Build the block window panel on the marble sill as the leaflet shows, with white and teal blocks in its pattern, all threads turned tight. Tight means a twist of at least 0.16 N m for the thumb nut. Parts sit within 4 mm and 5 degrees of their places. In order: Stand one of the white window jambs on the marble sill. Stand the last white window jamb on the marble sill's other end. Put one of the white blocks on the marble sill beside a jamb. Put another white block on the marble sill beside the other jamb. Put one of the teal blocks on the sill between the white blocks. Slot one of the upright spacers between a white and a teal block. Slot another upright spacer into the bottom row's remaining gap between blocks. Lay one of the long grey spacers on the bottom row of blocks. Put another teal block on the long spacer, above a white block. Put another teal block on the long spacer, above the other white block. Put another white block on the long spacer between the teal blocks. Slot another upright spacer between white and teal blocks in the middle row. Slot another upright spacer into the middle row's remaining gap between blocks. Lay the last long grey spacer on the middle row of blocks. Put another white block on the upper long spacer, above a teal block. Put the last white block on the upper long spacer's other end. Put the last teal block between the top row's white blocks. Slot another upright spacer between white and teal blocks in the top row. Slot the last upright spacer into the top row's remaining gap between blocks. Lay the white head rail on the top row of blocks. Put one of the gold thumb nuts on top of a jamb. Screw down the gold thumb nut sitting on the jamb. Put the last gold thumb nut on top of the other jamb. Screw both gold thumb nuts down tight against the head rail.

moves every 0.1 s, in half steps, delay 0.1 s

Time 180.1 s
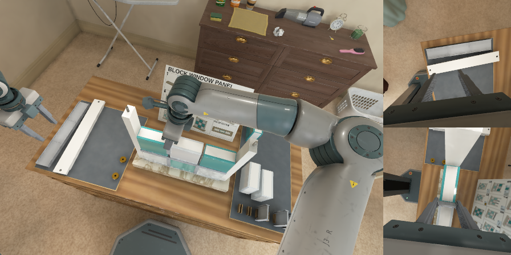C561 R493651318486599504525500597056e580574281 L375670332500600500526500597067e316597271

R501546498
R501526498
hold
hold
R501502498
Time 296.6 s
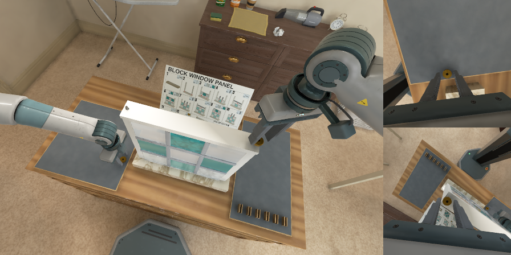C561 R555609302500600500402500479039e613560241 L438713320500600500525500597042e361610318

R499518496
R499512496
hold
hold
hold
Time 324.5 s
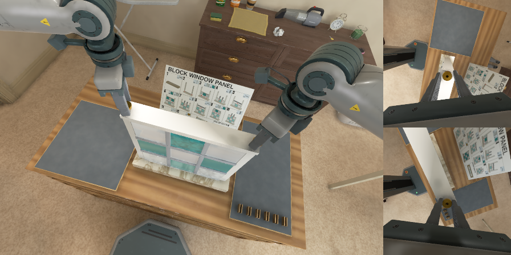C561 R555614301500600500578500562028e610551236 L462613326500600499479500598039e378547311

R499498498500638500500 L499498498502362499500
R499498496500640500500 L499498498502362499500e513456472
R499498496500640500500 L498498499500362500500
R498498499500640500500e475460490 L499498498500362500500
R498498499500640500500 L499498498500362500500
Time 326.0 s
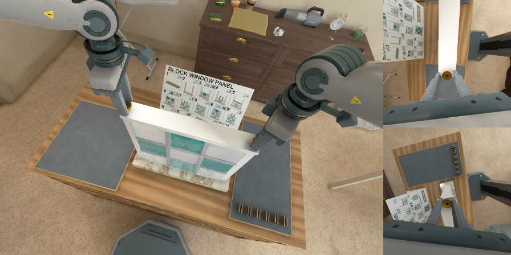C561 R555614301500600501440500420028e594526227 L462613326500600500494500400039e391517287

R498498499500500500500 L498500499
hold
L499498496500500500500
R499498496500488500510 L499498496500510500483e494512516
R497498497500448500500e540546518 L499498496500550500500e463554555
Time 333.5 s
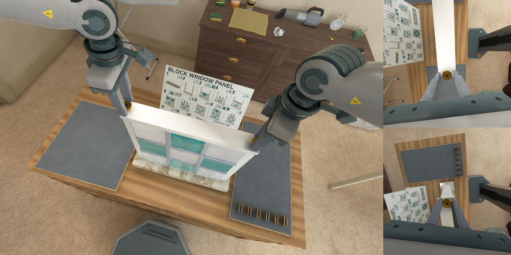C561 R555614301499600501444500417028e596527228 L462613326500600499489499401039e390518288

hold
hold
R497498497500494500510 L499498496502508499483e492510510
R497498497500456500500e527534516 L498498494500548500500e461552550
R499498496499414498500e547558523 L499498496499592498500e445578573
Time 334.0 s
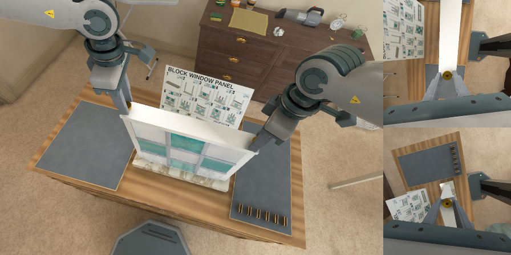C561 R555614301499600500441500419038e594526228 L462613326499600500492500400029e391517287

R500500500500384500500e562582531 L498500501499624498500
R500500500500374500500 L499500502499634498500
R499500498500372500500 L499500498500638500500
R498498494502370499500 L499500496500638500500
R499498496502370499500 L497500495500638500500
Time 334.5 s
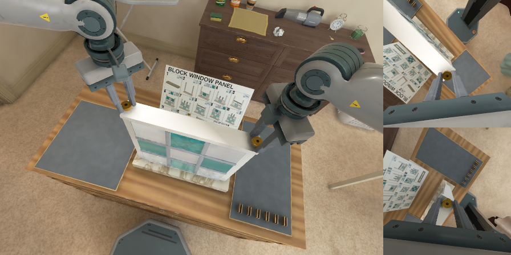C561 R555614302500600500513500401038e605539232 L462613326500600500422500437029e382532300

R497498497502370499500 L497500497500638500500e487550537
R499498498500370500500 L498500499500640500500
R498498499500370500500e513534519 L499500498500640500500
R499498498500370500500 L499500498500638500500
R499498496500370500500 L499500496500638500500e498544530
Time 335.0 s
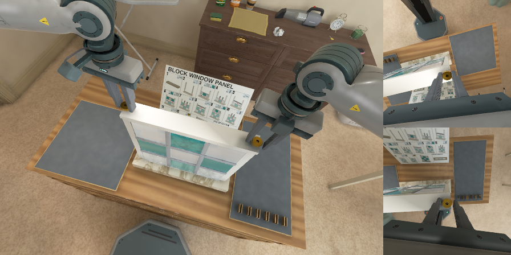C561 R555614301500600500593500464038e610548235 L462613326500600500411500545029e379542307

R499498496500374500500e506522513 L499500496500634500500
R499500498502378499500 L499500496500632500500e501532520
R498500499502378499500 L499500496500630500500e503528518
R497498497500374500500 L498500499500634500500
R499498496500372500500e505530517 L499500498500636500500e504536522
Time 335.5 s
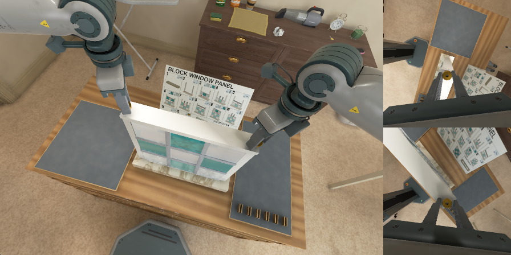C561 R555614301500600501584500554038e612554237 L462613326500600501489500599029e378550312

R499498498500370500500 L499500498500638500500
R499498498500370500500 L499500498500638500500
R498498499500370500500e505530517 L497500497501640502500e508538521
R498500499502370499500 L499500496501640502500
R499498498502370499500 L499500496500640500500
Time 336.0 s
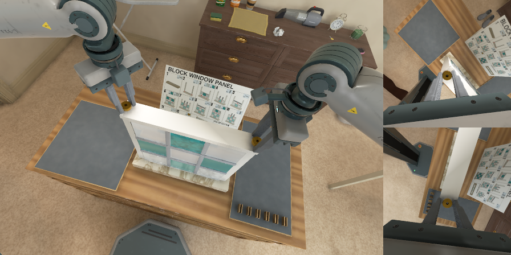C561 R555614301499600500502500600038e613560241 L462613326500600500580500560029e378558317

R499498496502370499500e503528518 L499500498500638500500e509536518
R499498496499374498500 L499500498500638500500
R498498499499406498500 L499500498500638500500
R498500499499448498500 L499500496500640500500e511536518
R499498498500482500500 L498500499500640500500
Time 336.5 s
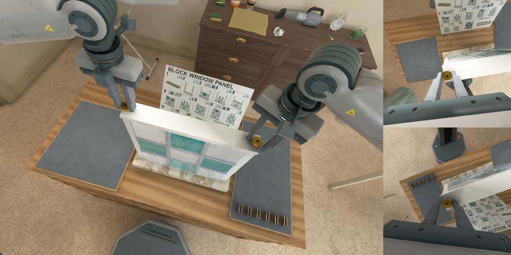C561 R555614301500600500425500566038e614566243 L462613326500600500592500462029e379566320

L499500496502636499500
L499500496502602499500
hold
L498500499500520500500
hold
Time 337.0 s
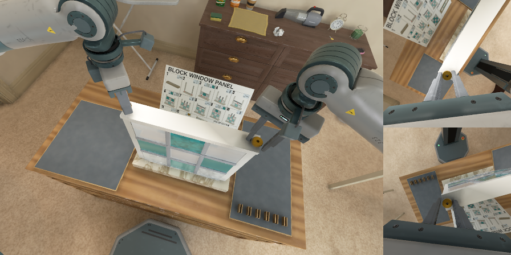C561 R555614301500600500423500563038e615566243 L462613326501600500541500409029e381572323

hold
R498498499500544500483 L499500498500454500510e492460484
R498498499500588500500 L499500498500408500500
R497498497500622500500e494472491 L498500499500370500500e489442474
R499498496500630500500 L497496497500362500500
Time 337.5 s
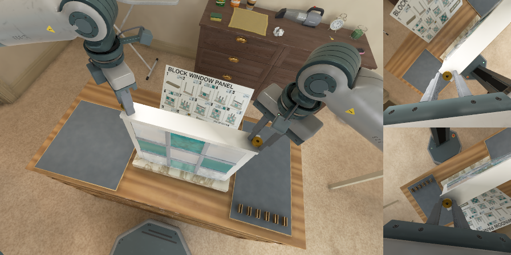C561 R555614302500600500445500584029e614565243 L462614326500600500566500425039e380568321

R499498496500632500500 L499496496500362500500
R499498498500632500500e491470490 L499498498500362500500e498466486
R499496498500632500504 L499498498500362500500
R499496498500632500500 L499498498499360498500e497464482
R499496496500632500500 L499498496499360498500
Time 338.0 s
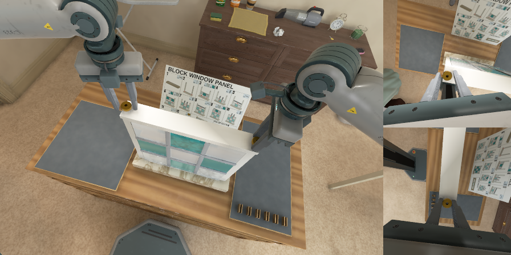C561 R555614302500600500539500592029e613559240 L462614326500600500598500519039e378559317

R499496496500632500500e487468491 L499498496499362498500e499464482
R497496497500628500500 L499498496500366500500
R498496499500624500500 L499498498500370500500
R498496499500624500500e485468491 L499498498500370500500
R499496498500628500500 L498498499500366500500
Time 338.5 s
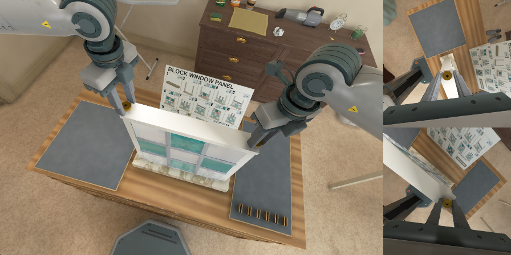C561 R555615301500600500598500520029e611552237 L462614326500600500536500593039e378551313

R499496496500630500500 L498496499500364500500
R499496496500632500500e482464488 L497498497502362499500
R499496498500634500500 L499498496502362499500
R499496498500634500500 L499498498502360499500
R499496498500634500500e475460490 L499498498499360498500e512460474
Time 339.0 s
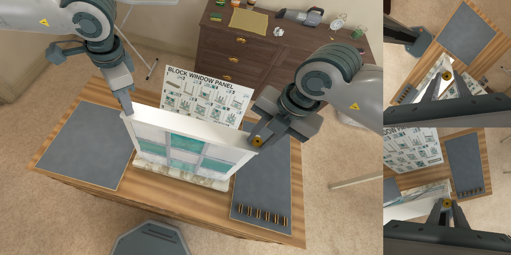C561 R555614301500600500572500431030e608544234 L462614326500600500439500579039e378544308

R499496498500630500500 L499498498499362498500
R499496498500596500500 L499498498500362500500
R499496496500554500500 L499498496500362500500e520452468
L499498498500362500500
L499498498500362500500
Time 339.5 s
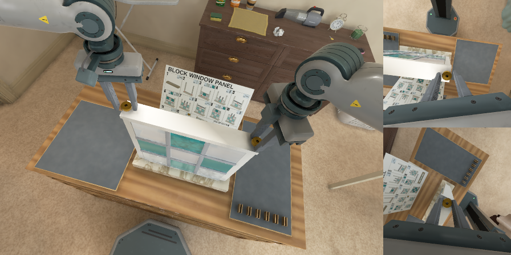C561 R555614301499600500508500400029e604537232 L462614326500600500401500487039e381534302

L499498496500362500500e529450461
L499498496500360500500
L499498496500362500500
L499496498500364500500
L498496499500398500500
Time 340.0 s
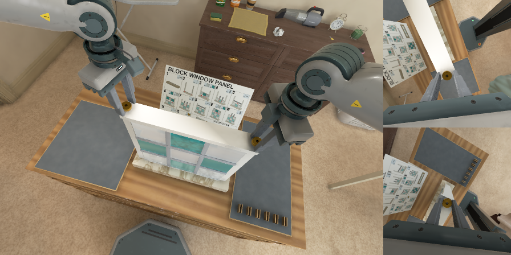C561 R555614301499600500507500400029e604537231 L462614326500600500461500408039e386523293

R499498498499500498500
hold
hold
L498500499500500500500
hold
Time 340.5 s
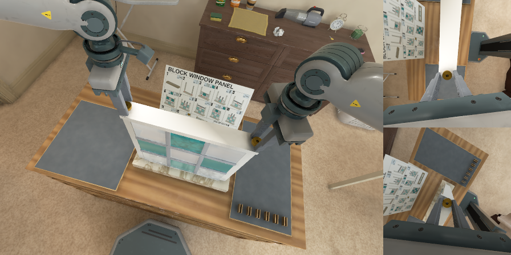C561 R555614302500600500507500400029e603537232 L462613326500600500494500400039e390518288

R499498496500502500500 L499498496500502500483
R499498496500520500500 L501500496500538500500e477538539
R499498496500540500500 L499498496500584500500e456572568
R499498498500540500500 L499498498500620500500
R498498499500526500500 L496498501500634500500
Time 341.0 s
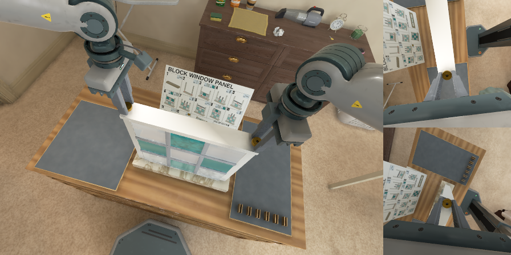C561 R555614301500600500494500400029e603536231 L462614326500600500466500406029e386523293

L498498499500638500500
L499498496502638499500
L499500496500640500500
L499500496500640500500e489550536
L499500498500640500500
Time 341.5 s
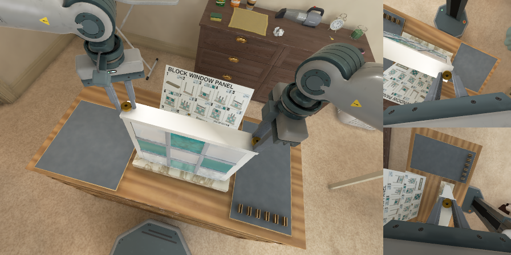C561 R555614301500600500487500401029e602535231 L462614326500600501402500481029e380537304

L499500498500638500500
L499500496500638500500e496546530
L499500496500638500500
L499500496500636500500
L499500496498632501500e502536522
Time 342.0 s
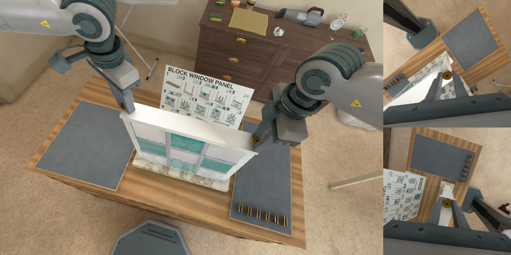C561 R555614301500600500487500401029e602535231 L462614326500600501433499575029e378546310

L499500496498632501500e502526516
L499500496498634501500
L499500496500638500500
L498500499500638500500e504540524
L498500499500638500500
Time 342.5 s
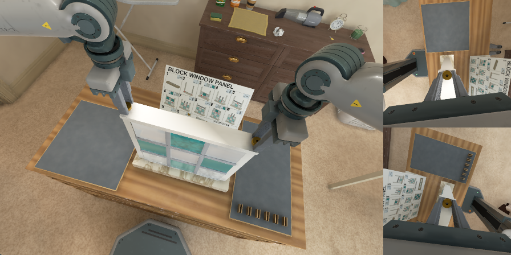C561 R555614301500600500487500401029e602535231 L462614326500600500528500596029e378553314

L499500498500638500500
L499500496500640500500e508540521
L499500498500640500500
L499500498500640500500e511534518
L499500498500640500500
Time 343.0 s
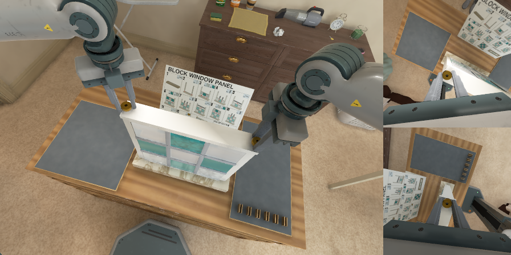C561 R555614301500600500487500401029e602535231 L462614326500600500597500525029e378562318

L499500496500640500500
L499500496500640500500e513536517
L501500498500640500500
L501500498500638500500
L501500498502610499500e511526511
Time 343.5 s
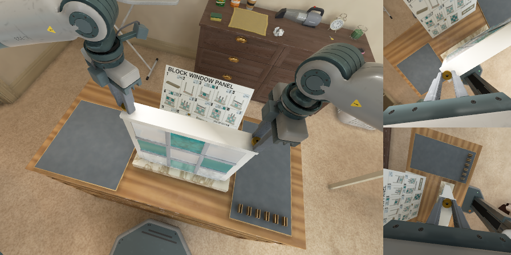C561 R555614301500600500487500401029e602535231 L462614326500600500570500429029e380569322

L499500498502566499500
hold
hold
hold
R498498499500504500500 L499500498500492500510
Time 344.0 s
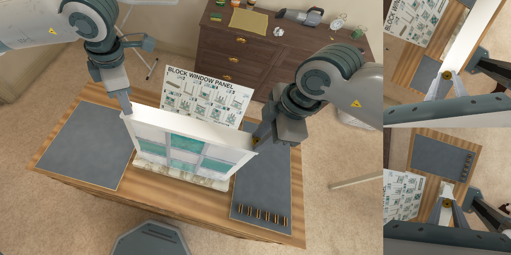C561 R555614301500600500487500401029e602535231 L462614326500600500537500407029e381572323

R498498499500518500500 L499500496500454500500e494466487
R499498498500532500500 L499498496500408500500
R499498496500532500500 L497496497502376499500e490448478
L497496497500364500500
L499498498500362500500e495462483
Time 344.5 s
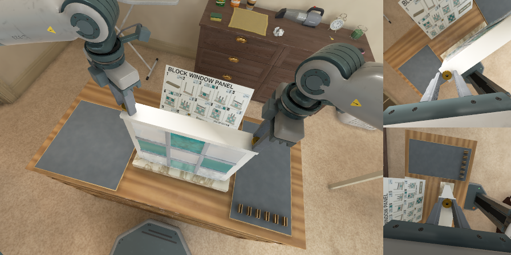C561 R555614301500600500472500404029e601534230 L462614326500600500579500439039e380566321

L500498500500360500500
L499498498502360499500
L499498496501360498500e495466483
L499498496501360498500
L499498498499362498500e499462482
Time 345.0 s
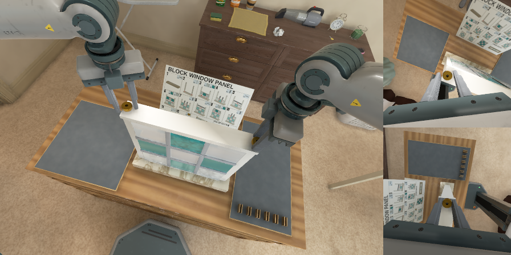C561 R555614301500600500471500404029e601534230 L462614326499600500596500528039e379558317

L499498498500366500500
L499498498500368500500
L499498498500368500500
L499498496499366498500
L499498498502364499500
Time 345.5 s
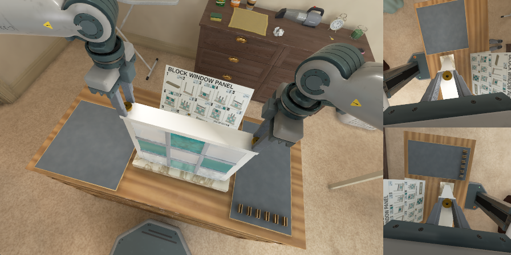C561 R555614301500600500471500404029e601534230 L462614326500600500518500598039e378550313

L499498496502362499500
L499498496500360500500e508460475
L499498496499360498500
L498496499500360500500
L498496499500362500500e513456472
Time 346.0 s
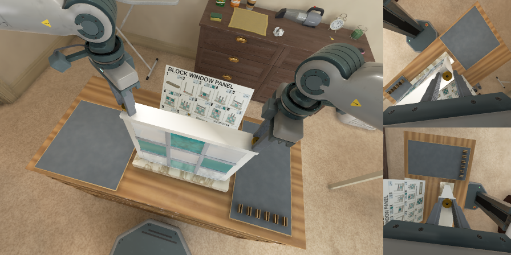C561 R555614301500600500471500404029e601534230 L462614326500600500431500573039e379543308

L499498498500362500500
L499498498502360499500
L499498498502360499500e522450465
L498498499500360500500
L499498496500362500500
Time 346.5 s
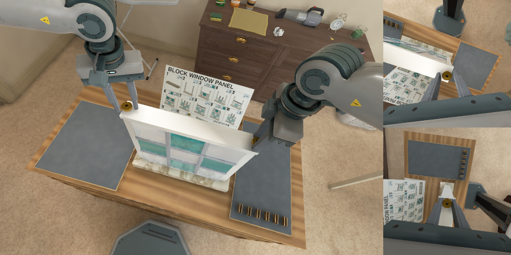C561 R555614301500600500471500404029e601534230 L462614326500600500406500467039e381533301

L497498497500362500500
L499498498500362500500e540446456
L499498498500364500500
L499498498500398500500
L498498499500442500500
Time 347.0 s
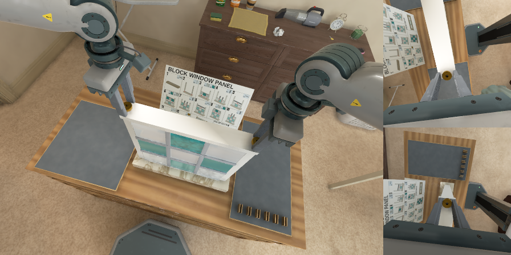C561 R555614301500600500471500404029e601534230 L462614326500600500479500402039e388521291

L498498499
hold
hold
R499498498500500500531 L499498496500548500483e468552550
R499494498 L499498496500592500500e451580573
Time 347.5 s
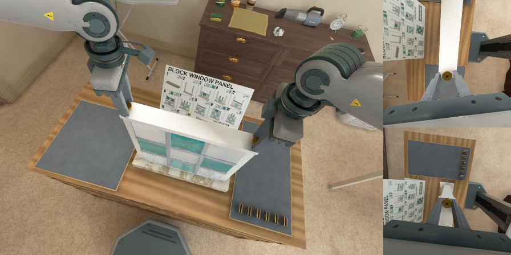C561 R555614301500600500471500404029e601534230 L462614326500600500495500400039e390518288

R498480499 L498500499500626500500
R495462497 L496500501500634500500
R500448477 L498500499500636500500
R507444450 L499500496500636500500
R512454420e534508441 L499500496500636500500
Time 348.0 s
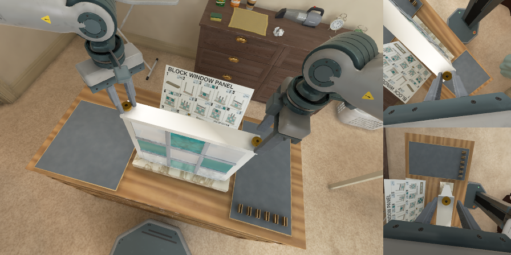C561 R555608300500600500471500404060e601532229 L462614326500600500417500444029e382532301

R516466398e547520427 L499500496500638500500
R522476387e553530420 L499500498500636500500
R521478385e554540423 L499498498500636500500
R517480394e548540433 L499498498500636500500e495542528
R515482409 L499498498500636500500
